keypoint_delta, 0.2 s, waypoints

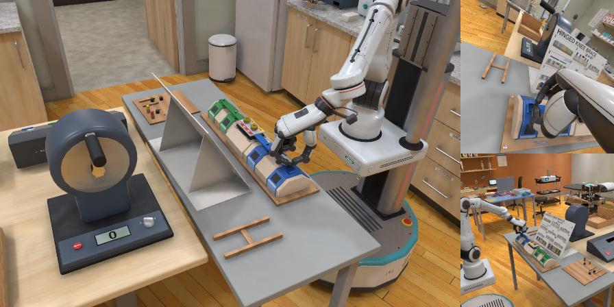R 192 731 955, -6 99 -10, -100 -7 -7, 1, tips 24 50 154, 27 80 157, 9 64 89, -14 61 80, -31 59 73. Base. Camera 825, 1 59 81, 100 -2 0

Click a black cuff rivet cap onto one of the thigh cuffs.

R500508499496501502505502502t502515494i502487493m500500500r500500500l501500500 B500500500
